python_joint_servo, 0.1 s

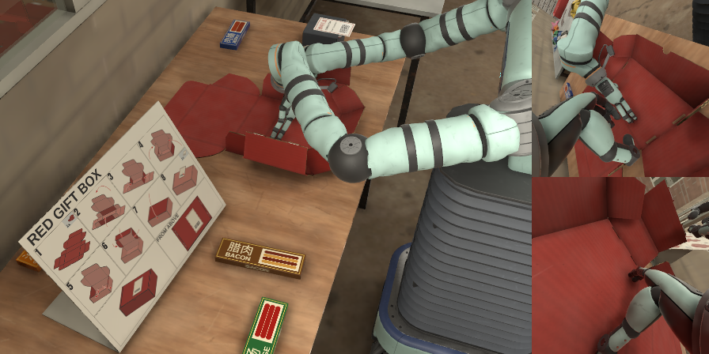R joints 57 18 -38 65 82 -69 -33, 585 -7 -3, 21 -1 -98, 14 99 2, 81, tips 13 -32 88, 18 110 90, 4 111 91. L joints 74 41 -53 83 106 -93 -8, 560 102 129, 12 30 -95, -10 95 29, 20, tips 16 -15 89, 14 -59 91, 5 -37 62. Torso joints 219. Base. Camera 249 1127 1033, 23 -66 -72, -94 -33 0
right.servo_j([0.990, 0.317, -0.666, 1.126, 1.426, -1.201, -0.578])
right.gripper.move(0.081)
right.move_thumb(0.013, -0.032, 0.088)
right.move_index(0.018, 0.110, 0.090)
right.move_middle(0.004, 0.111, 0.091)
left.servo_j([1.296, 0.716, -0.926, 1.457, 1.859, -1.620, -0.140])
left.gripper.move(0.020)
left.move_thumb(0.016, -0.015, 0.089)
left.move_index(0.014, -0.059, 0.091)
left.move_middle(0.005, -0.037, 0.062)
torso.move(0.219)
base.move(0.000, 0.000, 0.000)

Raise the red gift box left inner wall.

right.servo_j([0.983, 0.302, -0.668, 1.083, 1.424, -1.180, -0.616])
right.move_thumb(0.020, -0.020, 0.097)
right.move_index(0.019, 0.106, 0.092)
right.move_middle(0.005, 0.104, 0.095)
left.servo_j([1.299, 0.712, -0.926, 1.446, 1.861, -1.621, -0.146])
left.gripper.move(0.018)
left.move_thumb(0.015, -0.017, 0.090)
torso.move(0.218)
